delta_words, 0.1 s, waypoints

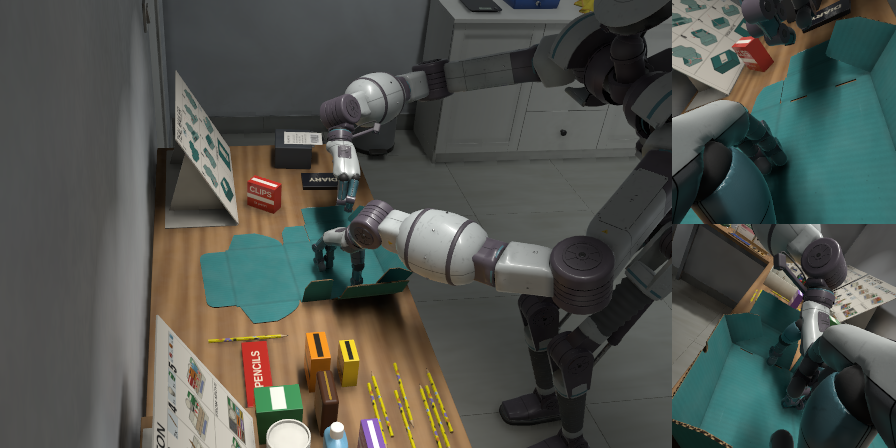R 94 1043 1611, 0 97 -23, 3 -23 -97, 23, tips 25 28 133, 25 89 135, 8 54 93. L 84 1126 1444, -1 100 0, 62 1 -78, 86, tips 21 -3 152, 29 -109 154, 5 -109 153. Base. Camera 1147, 4 56 83, 100 -7 0

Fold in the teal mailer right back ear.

R left 70 down 28 away 21 tipaway 1 cw 9 tipright 1 close 1t500500500i500500500m500500500 L right 1 down 26 near 2 cw 1 close 3t501497501i500499501m501500501 B500500500
